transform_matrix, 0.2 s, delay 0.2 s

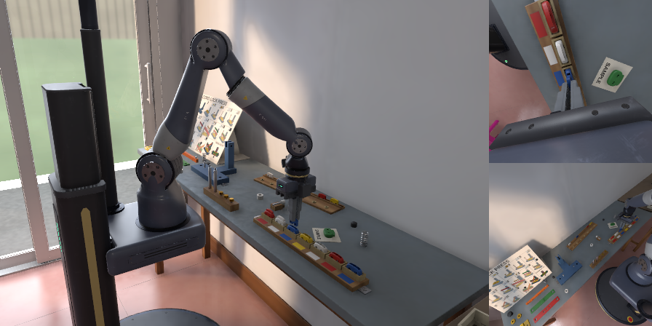R 366 -252 76, 0 0 -100, 100 0 0, 5. Base. Camera -295 -988 570, 52 79 -32, 84 -54 2
matrix: -0.005 1.000 -0.001 0.366 1.000 0.005 0.000 -0.252 0.000 -0.001 -1.000 0.076; gripper: 0.005
base: 0.000 0.000 0.000

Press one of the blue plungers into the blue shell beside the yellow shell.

matrix: -0.005 1.000 -0.001 0.366 1.000 0.005 0.000 -0.252 0.000 -0.001 -1.000 0.060; gripper: 0.000
